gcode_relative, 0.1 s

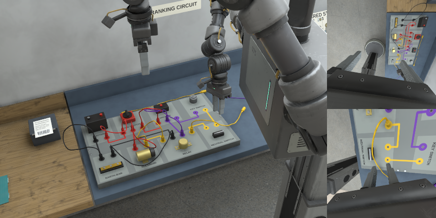R 145 -375 122, 3 22 -97, 43 -88 -19, 28. L 449 -79 590, 0 0 -100, 0 -100 0, 110. Base. Camera 470 828 1135, -6 -78 -63, -99 12 -5

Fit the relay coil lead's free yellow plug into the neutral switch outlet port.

T1 G91 G1 X-5.9 Y-2.1 Z0.2 A-0.8 B3.2 C0.5 S27.6
